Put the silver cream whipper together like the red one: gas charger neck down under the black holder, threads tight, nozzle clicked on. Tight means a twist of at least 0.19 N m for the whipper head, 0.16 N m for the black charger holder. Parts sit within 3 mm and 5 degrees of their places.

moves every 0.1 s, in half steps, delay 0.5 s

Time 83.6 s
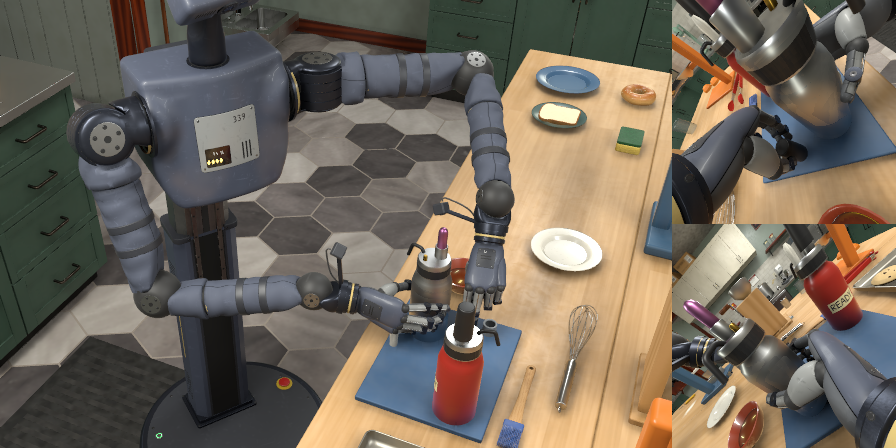C536 R546748529585518549550499413072t515506625i520595627m504591625r487590622l472592608e412752538 L569758531500600500524500597025t515476624i524437626m507435625r490459566l479461560e572676629

L496440502r500500497l501499498
L496410502500498500500r500500497l500500498
L496390499500492500500e498472503
L494378498500488500500r500499497l500500498e500470497
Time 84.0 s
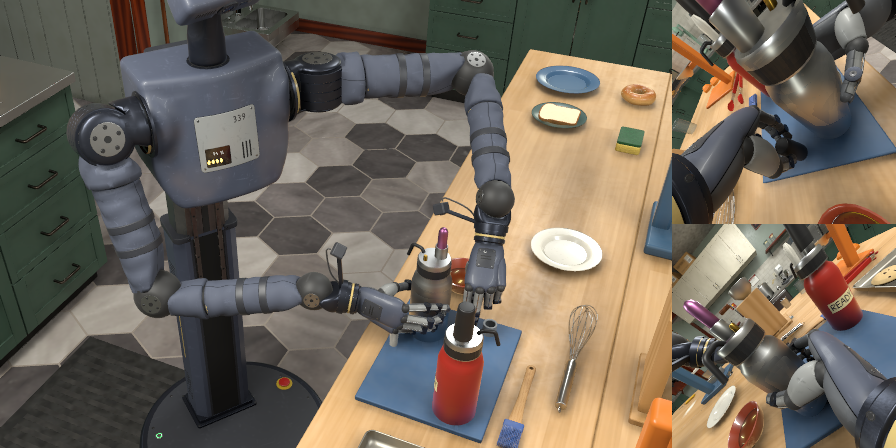C536 R546748529585518549550499413072t515506625i520595627m504591625r487590622l472592608e412752538 L568758531500600500524500597022t516472624i524435625m506436625r490459563l479461557e571676629

L492374497500482500500t500482495i499508498m500510496l500499498e500472493
L489376495500474500500t500480494i499509498m500511496
L485380494500460500500i498509497m500512495r499499499l500499499
L479386492500448500500m499512495l500499499
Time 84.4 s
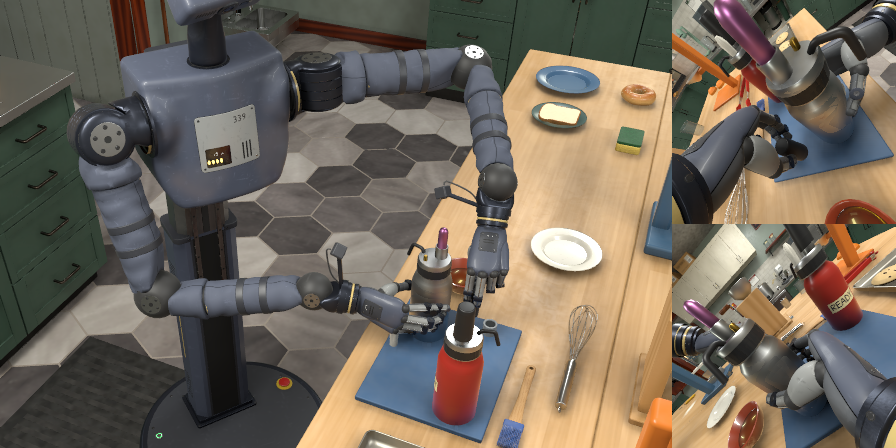C536 R546748529585518549550499413072t515506625i520595627m504591625r487590622l472592608e412752538 L569745531500600500523500597022t515472625i524435625m506436626r490459560l479460554e571673633

L470400494500434500500t502479493r500499499
L462418495502422501500e505444445
L453442501502416501500e502436431
L448466505500414500500e499436421
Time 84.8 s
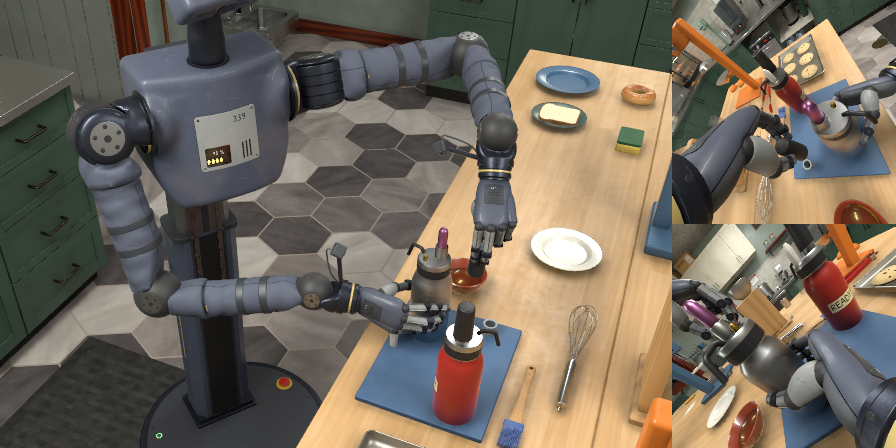C536 R546748529585518549550499413072t515506625i520595627m504591625r487590622l472592608e412751538 L567714530500600500505500600022t515472624i524436625m507436626r490459557l478459552e569667637

L447490509500424500500e496444419
L453506511500438500500e493454424
L466516510500460500500
L480518508502480501500
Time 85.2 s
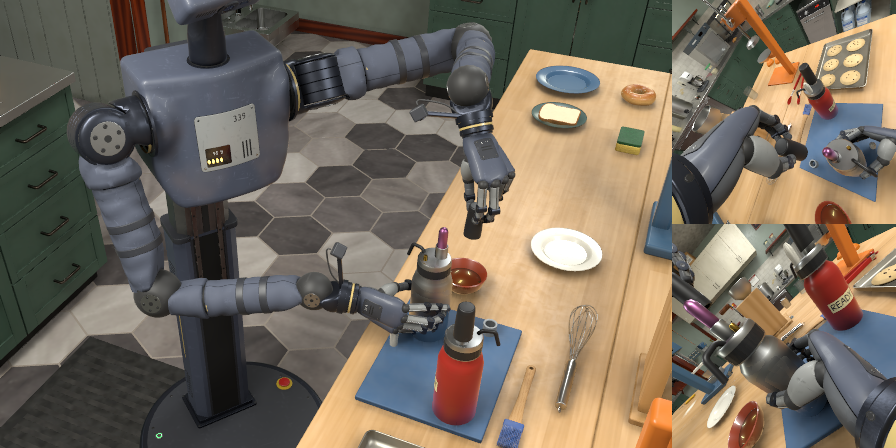C536 R546748529585518549550499413072t515506625i520595627m504591625r487590622l472592608e412751538 L562695529500600500461500592021t515472624i523436625m506436625r490458556l478458551e570660632

Lt501483495i499508498m500511496r499499500
Lt501486496i499506498m500509496
L498502503
L496502502
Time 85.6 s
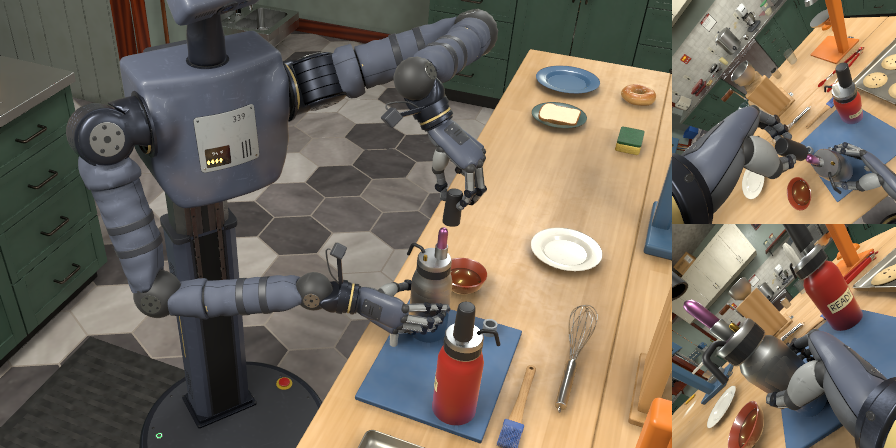C536 R546748529585518549550499413072t515506625i520595627m504591625r487590622l472592608e412752538 L551691531501600499415501553021t515472624i523436625m506436625r490458556l478458551e568648618

Li500506499
hold
L497502500
L497506500503500500500
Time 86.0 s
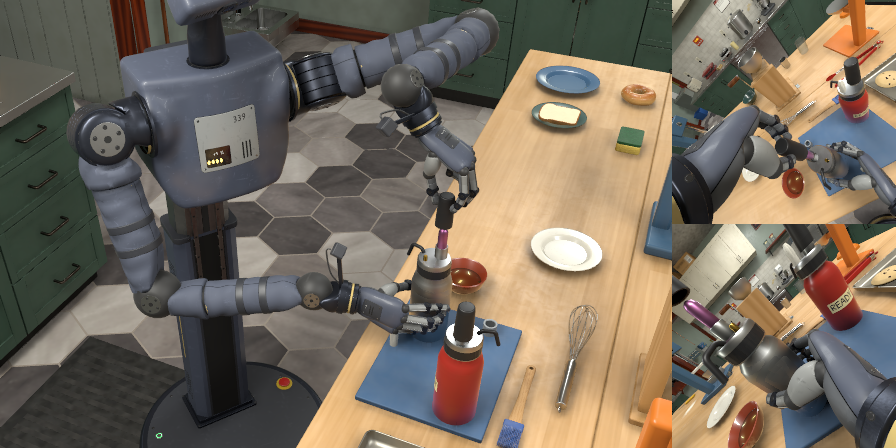C536 R546748529585518549550499413072t515506625i520595627m504591625r487590622l472592608e412752538 L550693531500600500412500548022t515472624i523436625m506436625r490457556l478458551e568648616

L497516498506500499500
Ri501492501r500495501 L497528498
L497536500
L498542503
